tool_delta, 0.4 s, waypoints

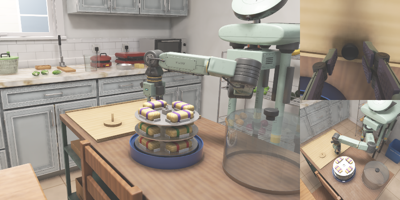R 19 362 1108, 0 100 0, 76 0 65, 44. Base. Camera 417, 0 26 97, 100 0 0

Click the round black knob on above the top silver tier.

R499500517 B500500500
